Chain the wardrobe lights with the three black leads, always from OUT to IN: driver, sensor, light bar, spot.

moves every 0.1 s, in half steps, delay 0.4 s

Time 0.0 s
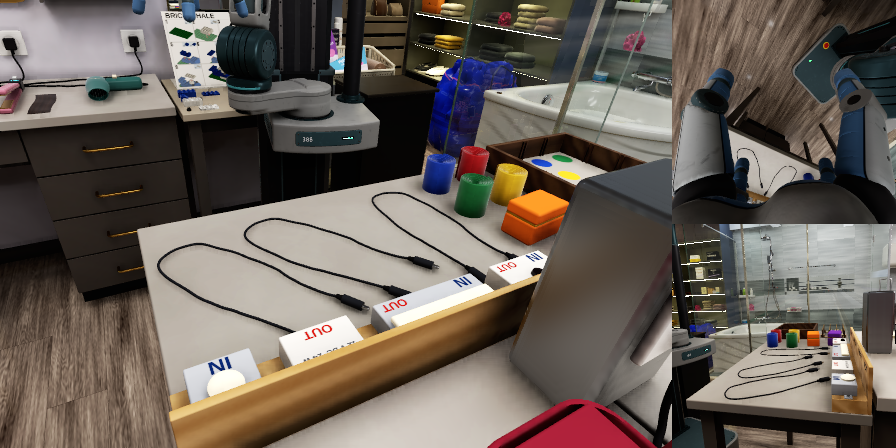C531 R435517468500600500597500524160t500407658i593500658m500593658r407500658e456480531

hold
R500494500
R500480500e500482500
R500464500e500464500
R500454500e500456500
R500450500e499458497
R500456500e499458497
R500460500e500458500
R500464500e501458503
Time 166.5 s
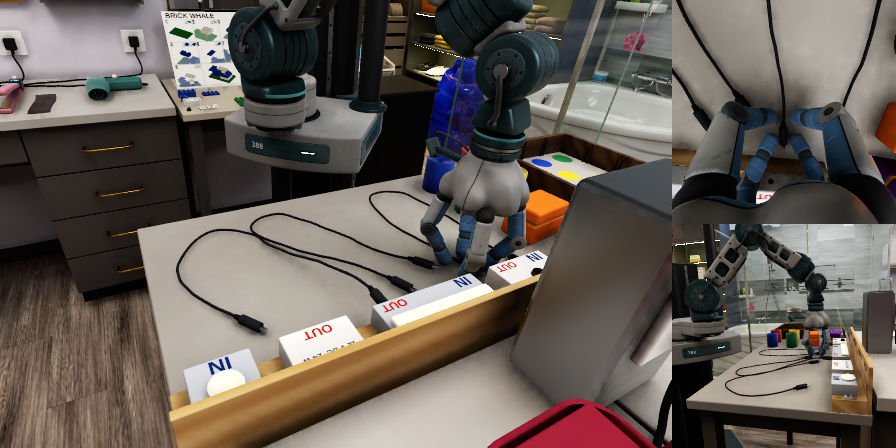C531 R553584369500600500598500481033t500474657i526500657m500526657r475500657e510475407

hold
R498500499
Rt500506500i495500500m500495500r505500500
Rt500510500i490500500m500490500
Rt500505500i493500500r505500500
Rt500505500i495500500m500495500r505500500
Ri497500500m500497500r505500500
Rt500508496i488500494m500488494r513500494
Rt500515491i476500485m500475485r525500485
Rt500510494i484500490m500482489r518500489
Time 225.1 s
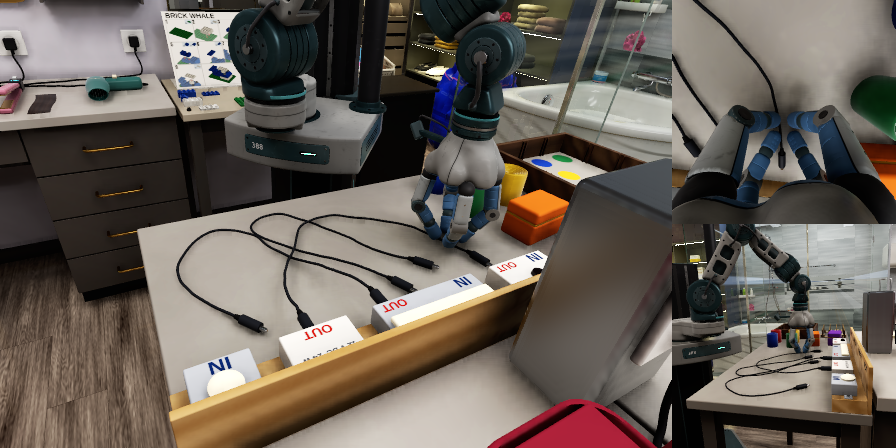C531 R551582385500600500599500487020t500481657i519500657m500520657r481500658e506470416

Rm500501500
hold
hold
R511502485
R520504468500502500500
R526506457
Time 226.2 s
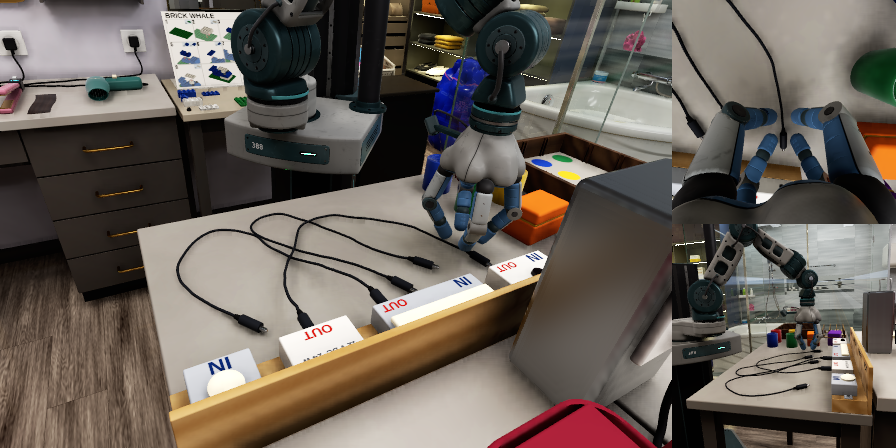C531 R556579379499600500599501486033t500474657i526500657m500526658r474500658e508471414

R500508500
hold
hold
hold
hold
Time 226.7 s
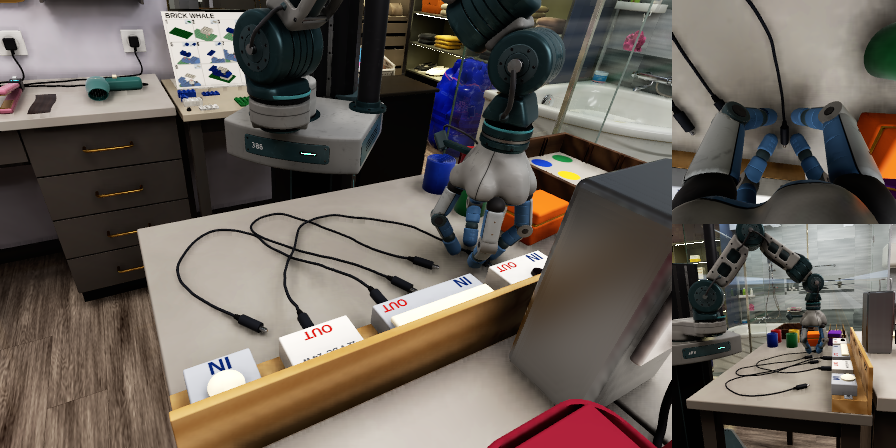C531 R558583375499600500599501486033t500474657i526500657m500526658r474500658e513474410

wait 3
Rt500506500i494500500m500494500r506500500
Rt500503499i496500499m500496499r504500499
Rt500510495i484500493m500485493r516500493
Rt500518491i473500485m500473485r527500485
Rt500522488i467500479m500467479r533500479
Rt500513493i480500487m500476485r524500485
R499500502t500511494m500476484r525500484
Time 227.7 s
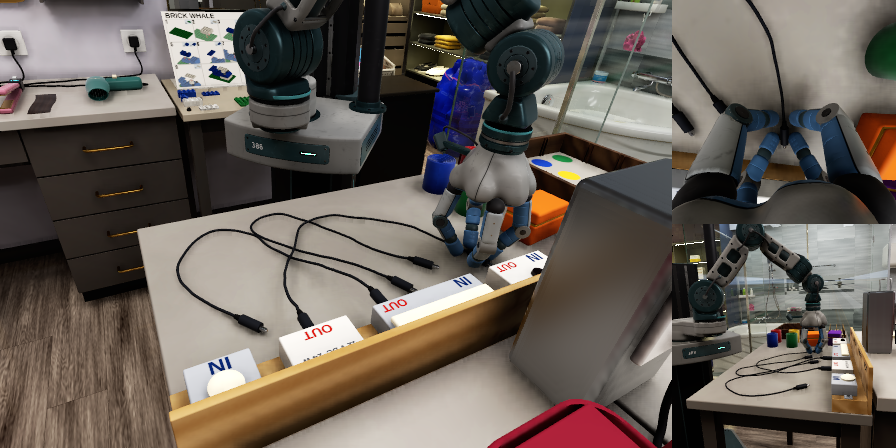C531 R558583375500600500599500486025t500478657i522500657m500522657r478500657e513474410

Rt500511494i484500489m500474483r526500483
Rt500511493i483500488m500473482r527500482
R501500498
hold
R502502497
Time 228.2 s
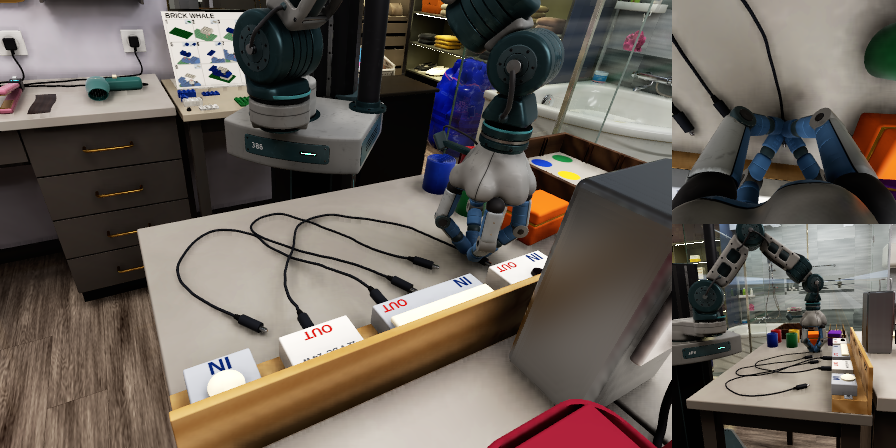C531 R558583375500600500599500486007t500489652i506500649m500515654r486500654e513474410

hold
R502500497
hold
R500502500
hold
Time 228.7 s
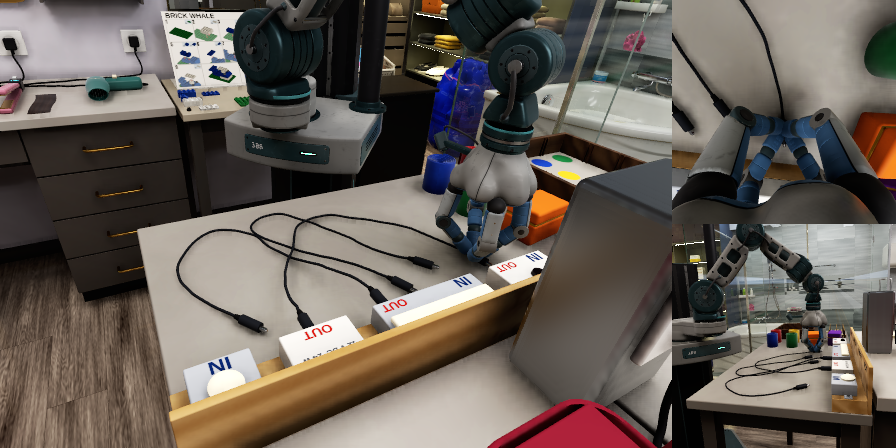C531 R558583375499600500599501486006t500489652i506500649m500515654r486500654e513475410

hold
Rt500517488i476500480m500465472r534500472
R500500500t500518488i474500479m500464471r536500471
R500496500t500518488i474500478m500463470r536500470
R500490500t500518487m500463469r537500469
R502484501498504499500i474500478
R505476498498506499500
R509468496498512499500
